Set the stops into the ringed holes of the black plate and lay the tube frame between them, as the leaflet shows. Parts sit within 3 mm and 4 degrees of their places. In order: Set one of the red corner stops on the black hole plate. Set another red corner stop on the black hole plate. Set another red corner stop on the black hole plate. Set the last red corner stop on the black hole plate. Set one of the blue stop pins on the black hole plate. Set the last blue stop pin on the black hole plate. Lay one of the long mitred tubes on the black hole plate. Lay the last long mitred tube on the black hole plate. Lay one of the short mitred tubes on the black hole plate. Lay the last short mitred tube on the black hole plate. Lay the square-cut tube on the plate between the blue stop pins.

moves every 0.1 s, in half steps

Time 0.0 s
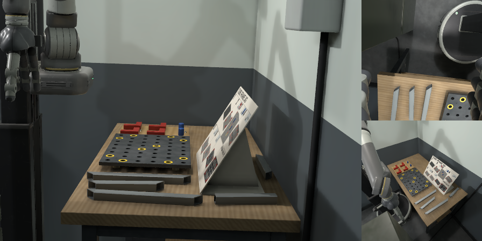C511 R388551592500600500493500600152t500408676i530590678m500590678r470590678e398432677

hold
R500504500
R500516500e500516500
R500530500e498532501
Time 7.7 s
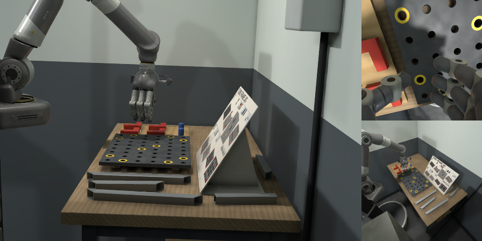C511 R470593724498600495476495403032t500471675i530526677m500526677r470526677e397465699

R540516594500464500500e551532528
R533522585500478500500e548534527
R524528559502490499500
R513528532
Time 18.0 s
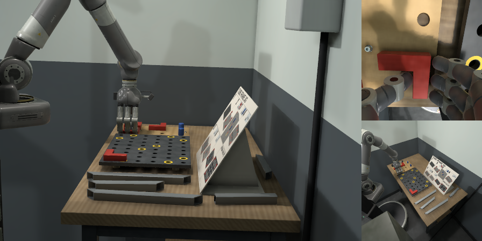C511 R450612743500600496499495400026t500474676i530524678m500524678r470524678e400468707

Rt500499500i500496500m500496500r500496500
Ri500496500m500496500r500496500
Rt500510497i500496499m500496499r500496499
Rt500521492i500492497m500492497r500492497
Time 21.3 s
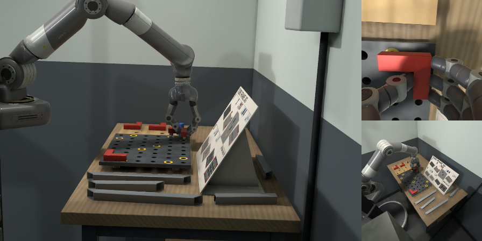C511 R507604716506600502600494499019t500478675i530520678m500520678r470520678e424486682

R498508501
R500510500
R500512500
R500512500t500520492m500489496r500489496
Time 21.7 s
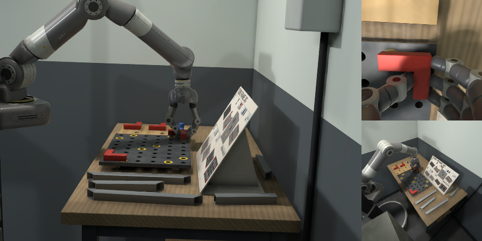C511 R507606716506600501600494499019t500478675i530520678m500520678r470520678e425487683

R498510501i500489496
R498506501
hold
hold
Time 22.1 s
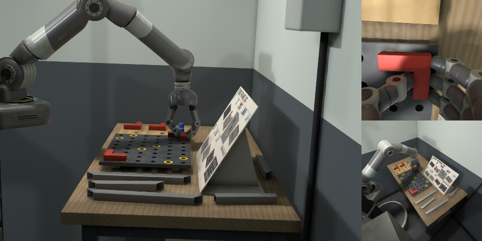C511 R507608716506600501600494499019t500478675i530520678m500520678r470520678e425488683

hold
Rt500510496i500494498m500495498r500495498
Rt500499500i500499500m500499500r500499500
R501498502t500498500i500501500m500501500r500501500
R500494500t500498500i500503500m500503500r500503500
R500480500t500497500i500504500m500504500r500504500
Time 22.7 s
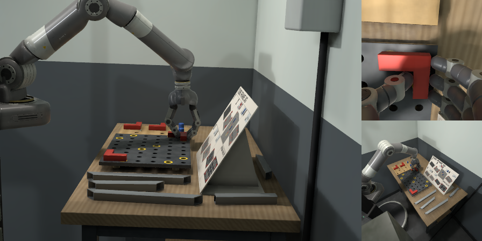C511 R507607716506600502600494499025t500475676i530522678m500523678r470522678e425487683

R498464501t500494500i500507500m500507500r500507500
R496454508t500494500i500506500m500506500r500506500
R489452520500504500500
R475462544500520503500i500502500m500502500r500502500
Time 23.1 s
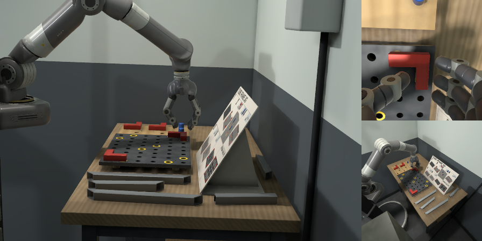C511 R506597720506600502600494496036t500469676i530529678m500529678r470529678e421483684

R462476568498542501500e482478540
R459490580498560501500
R460496579500570500500
R459500578500574500500
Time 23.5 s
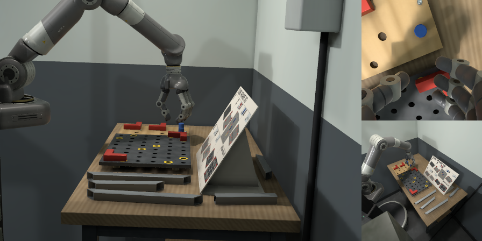C511 R497595737505600498587494451037t500469676i530529678m500529678r470529678e417479695

R459500578500576500500
R459498578500576500500
R459498578501576502500
R460500575501576502500e491504550
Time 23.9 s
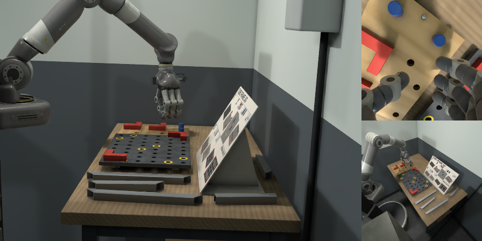C511 R487595754503600496545495411037t500469676i530529678m500529678r470529678e413478708

R460502575498574501500e492506547
R461506576498568501500
R463512572500560500500
R472520551502538499500
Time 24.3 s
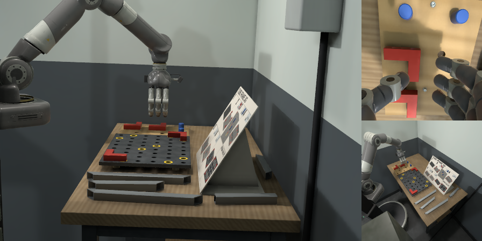C511 R479597770500600494498494400037t500469676i530529678m500529678r470529678e412479719

R485524528500514500500
R494516512501502502500
hold
hold
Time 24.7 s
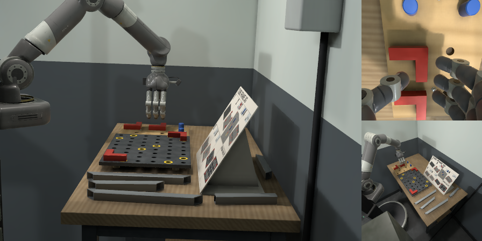C511 R478600772500600495495495400037t500469676i530529678m500529678r470529678e412481721

hold
R500516497500496500500
R499532496500494500500
R499544496500496500500
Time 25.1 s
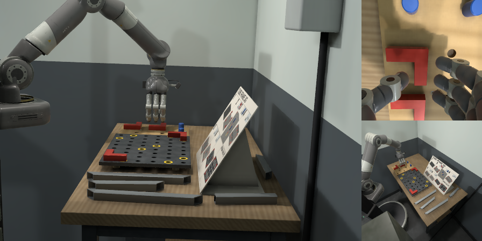C511 R478605771499600495498495400037t500469676i530529678m500529678r470529678e413482722

R500548497500496500500t500503500i500497500m500497500r500497500
R502538499t500506499i500497499m500497499r500497499
R500526500t500502500i500497500m500497500r500497500
R499512498t500504500i500495500m500496500r500496500
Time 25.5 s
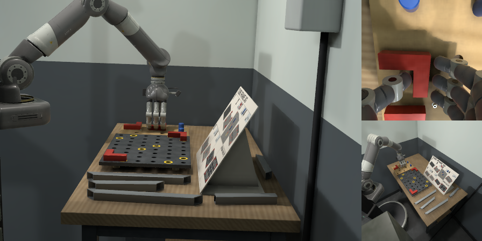C511 R478612771499600495499495400031t500472675i530526678m500526678r470526678e416485723

Rt500504501
R500502500i500495500m500496500r500496500
Rt500504500i500495500m500496500r500496500
R500502500t500499500m500496500r500496500
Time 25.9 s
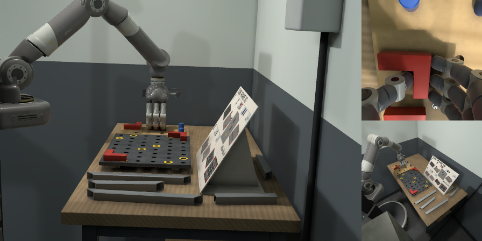C511 R478613771500600495499495400023t500475676i530521678m500521678r470521678e416486723

Rt500505499i500498500m500499500r500499500
Rt500516494i500493497m500494498r500494498
Rt500526489i500489495m500490496r500490496
R500498500t500525489i500488495m500489496r500488496
R500482500i500487496m500488496
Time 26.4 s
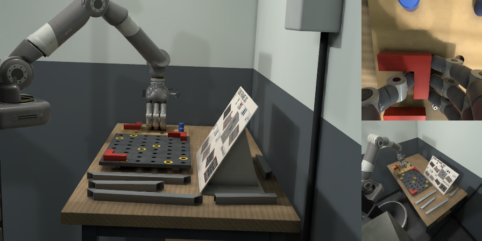C511 R478613771500600495499495400019t500478675i530520678m500521677r470521678e416486723

R499462498t500523490
R496440491502496499500
R491430484502486499500t500522491m500489496e474464470
R487442475500462500500i500488496e476464463
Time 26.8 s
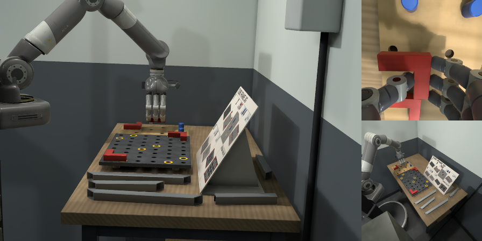C511 R477601769500600495504495400019t500478675i530520678m500520677r470521678e412480719

R483462468498440501500e480470461
R480478465500428500500
R480486465500426500500
R480492465498426501500t500521492
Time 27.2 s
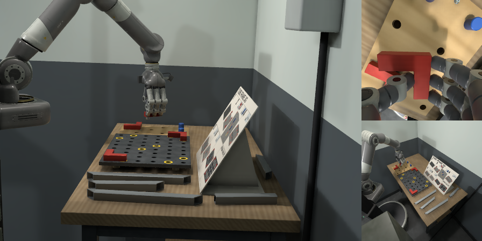C511 R473596762503600496553495415019t500478675i530520678m500520677r470521678e407473711

R482496464498426501500
R481498462500428500500
R479498463501428502500t500520492m500490497r500489497
R480498465501426502500i500489496r500490497e490486458
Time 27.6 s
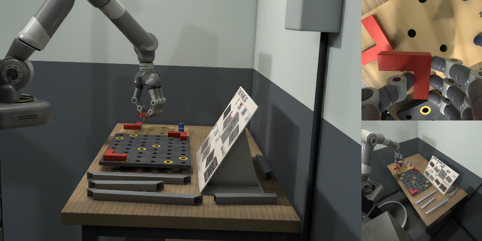C511 R468595754505600498590495457019t500478676i530520678m500520677r470521678e403469703

R480500465500426500500t500519492e489488456
R481498462500426500500
R479498463498426501500
R480498465498428501500
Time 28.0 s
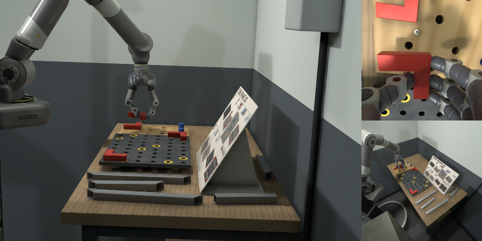C511 R464595746505600500599495513019t500478675i530520678m500520678r470521678e400467694

R482498464501428502500t500518493m500491497
R481500462501426502500
R481500462500426500500e490496461
R482500464500426500500
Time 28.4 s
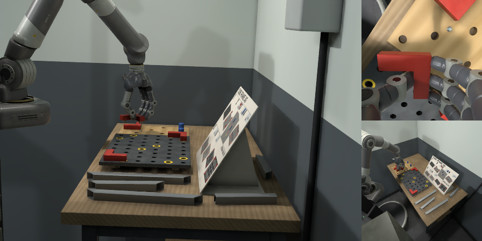C511 R460595738504600504576494564020t500478676i530520678m500521678r470521678e397465686

R481500462498426501500
R480502465498426501500
R480506465500426503500
R480514461500432503500
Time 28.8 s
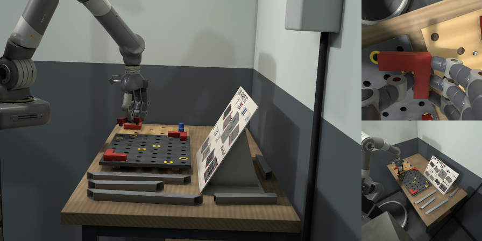C511 R455596730502600505529495596020t500478676i530520678m500521678r470521678e395464679

R480524461500442500500e502508462
R486530473500464500500
R494530487
R498520497
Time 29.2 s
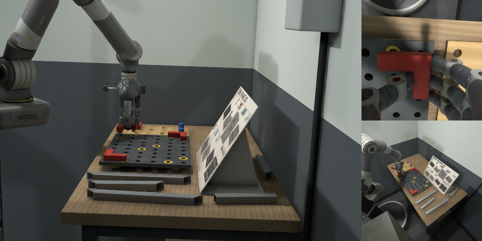C511 R452602724500600505501495600020t500478676i530520678m500521678r470521678e397467673

hold
hold
R500498500500500500500
hold
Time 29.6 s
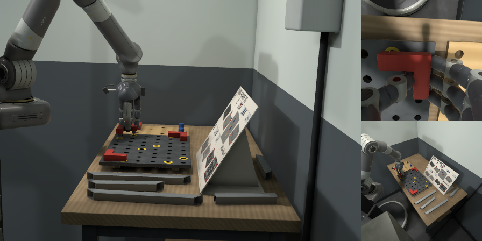C511 R452603724500600505501495600020t500478676i530520678m500521678r470521678e397467673

R499502498501500502500
R500508497501500504500
R500512497
R500512500
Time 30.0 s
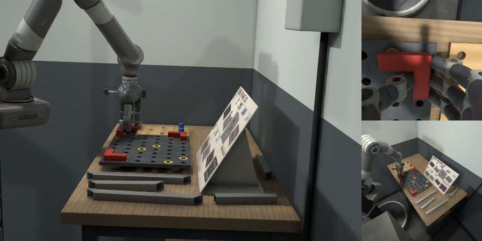C511 R452605724498600506501494600020t500478676i530520678m500521678r470521678e399468672

R498510501
R500510500
R500510500
R500508500
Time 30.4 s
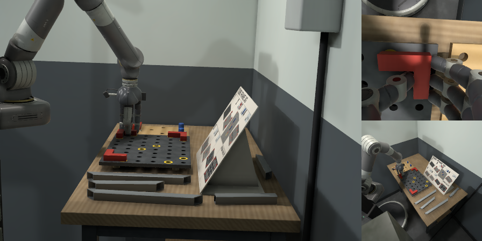C511 R452608724498600506501494600020t500478676i530520678m500521678r470521678e401469672

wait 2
Rt500513495i500492497m500493498r500493497
R500498500t500505498i500497499m500498499r500497499
Rt500499500i500501500m500501500r500501500
R500494500t500498500i500502500m500502500r500502500
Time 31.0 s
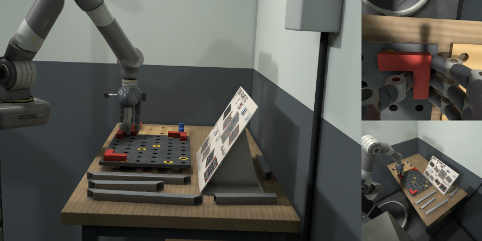C511 R452608724498600506501494600022t500476676i530521678m500521678r470521678e402469672

R500480500t500497500i500503500m500503500r500503500
R498464501t500496500i500504500m500504500r500504500
R499454508t500493500i500507500m500506500r500506500
R502452520500504500500m500505500
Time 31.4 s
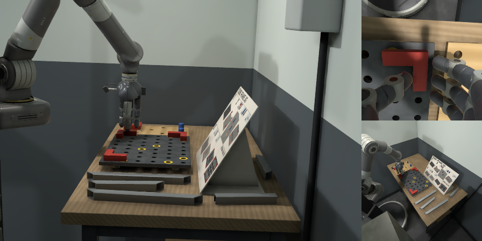C511 R452601724498600506501494600030t500472676i530525678m500526678r470526678e396466673

R506464547500520500500t500496500
R507478569500540500500m500502500r500502500
R508490577500558500500
R507496576500570500500
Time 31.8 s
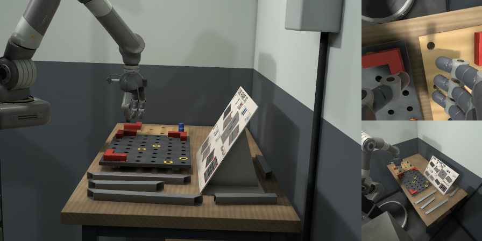C511 R454595738500600505529495596038t500468676i530529678m500529678r470529678e396465681

R507498576502574499500e517504549
R507500576500576497500e517506549
R507500573499576498500e515508553
R507500573500574500500
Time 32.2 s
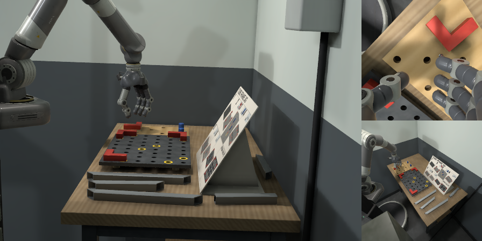C511 R455595754503600503577495564038t500468676i530529678m500529678r470530678e400467693

R507500573502574499500
R509500575500574497500
R507504576499570498500
R506510571500562500500
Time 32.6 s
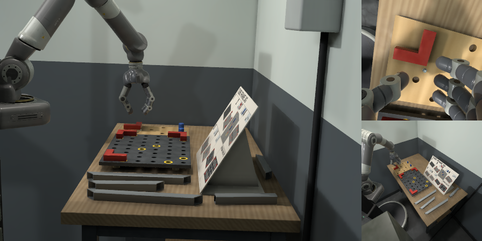C511 R457596771505600500599495514038t500468676i530529678m500529678r470530678e404470706

R505520553500538500500
R504524529502514499500
R501514512
R500504503
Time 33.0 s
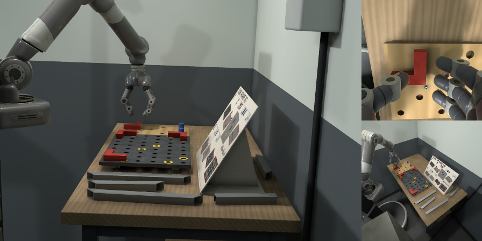C511 R458600779505600499600495495038t500468676i530529678m500529678r470530678e407474713

hold
hold
R502514499500498500500
R502530499500496500500
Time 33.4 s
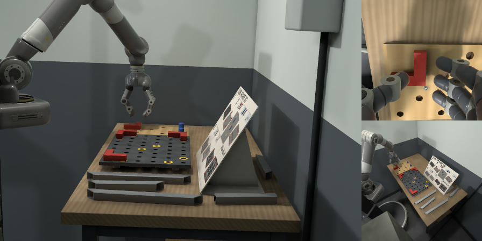C511 R458601779505600500600495496038t500468676i530529678m500529678r470530678e408474713

R501542502500496500500
R500546503500496500500t500503500i500497500m500497500r500496500
R498538501t500506498i500497499r500497499e518516505
R499526498t500503500i500497500r500498500e513512501
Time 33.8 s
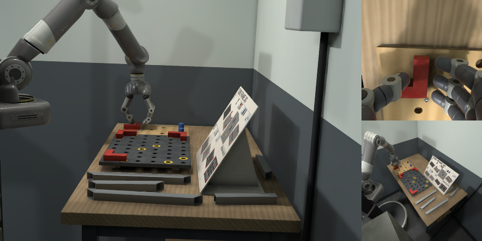C511 R458610779505600500600495499034t500470676i530527678m500528678r470527678e412478716

R500512497t500504500i500495500m500496500r500496500
R500504500t500503501m500496501r500497501
R500502500t500504500i500495500m500496500r500496500
R500502500t500504500i500495500m500495500r500496500
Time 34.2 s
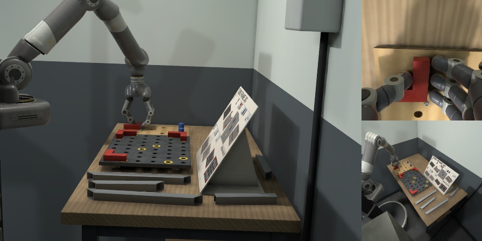C511 R458612779505600500600495499026t500474676i530523678m500524678r470524678e413479716

Rt500499500m500495500r500495500
Rt500501500i500499500m500499500r500500501
Rt500511496i500495498m500496498r500496498
Rt500522491i500490496m500491496r500491496
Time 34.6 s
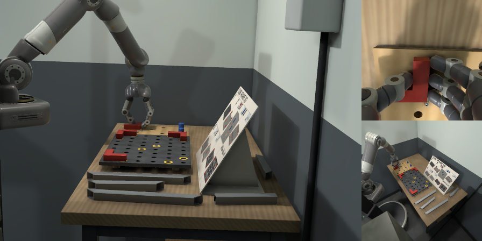C511 R458612779505600500600495499022t500475676i530520678m500521678r470521678e413479716

R500498500t500526488i500487495m500488495r500488495
R500482500
R500460497t500525489i500486495m500487495r500487495
R503440490t500525489m500486495
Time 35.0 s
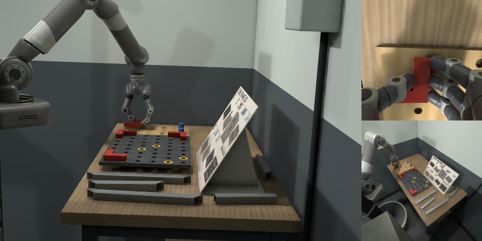C511 R458608779505600500600495499019t500478675i530520677m500520677r470520677e411477715

R508428477
R519440447
R529460419500500500500
R535480404e488482448
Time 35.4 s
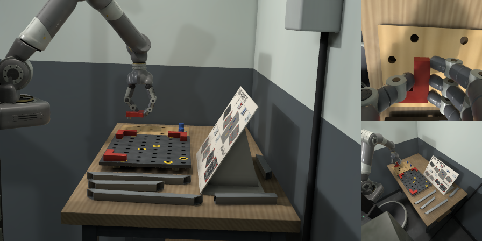C511 R462596768506600500600494499019t500478675i530520677m500520677r470520677e404471706

R537492400e496488449
R536500399e497492453
R536500399
R536498399498500501500
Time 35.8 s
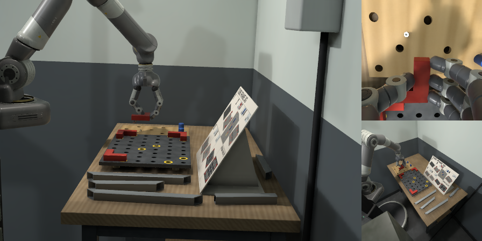C511 R470595745505600501600495499019t500478675i530520677m500520677r470520677e403468695

R538498398
R538500398
R536498399
R535498397e505504458
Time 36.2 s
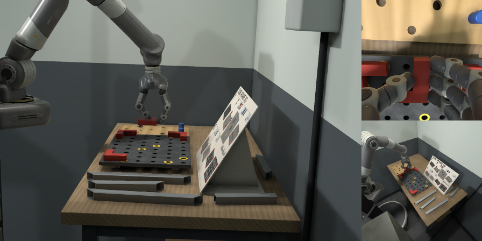C511 R478595723505600500600495499019t500478675i530520677m500520677r470520677e403468687

R536498399e506508457
R538500398e507510461
R536500399497500500500e508512463
R536498399
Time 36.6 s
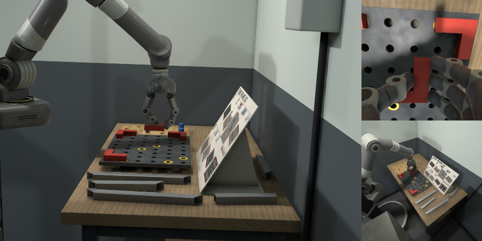C511 R487595700505600500600495499019t500478675i530520677m500520677r470520677e404470678

R536498399
R536498399
R536500399
R536498399
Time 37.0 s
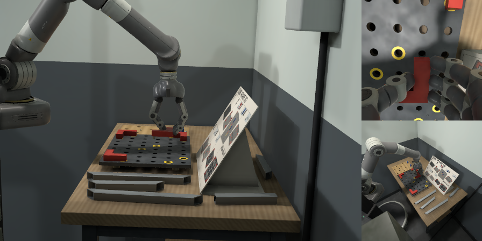C511 R495595677505600500600495499019t500478675i530520677m500520677r470520677e407474669

R536498399
R536500399e518530453
R537502400
R535514407
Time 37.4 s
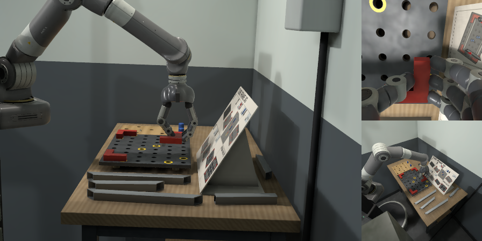C511 R503596655505600500600495499019t500478675i530520677m500520677r470520677e412481659

R528526422
R515532452
R506532481
R502518499
